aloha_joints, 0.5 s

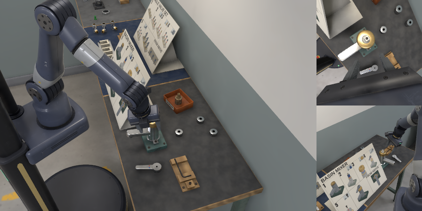R joints 71 30 96 20 50 51, 257 -388 1028, 28 0 -96, 69 -69 20, 61. Torso joints 581. Base. Camera -256 -941 1870, 51 51 -69, 70 -72 -1
[1.234, 0.525, 1.679, 0.349, 0.868, 0.883, 0.55, 0.581, 0.000, 0.000, 0.000]

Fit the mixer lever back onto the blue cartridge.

[1.393, 0.570, 1.783, 0.664, 0.656, 1.098, 0.55, 0.581, 0.000, 0.000, 0.000]
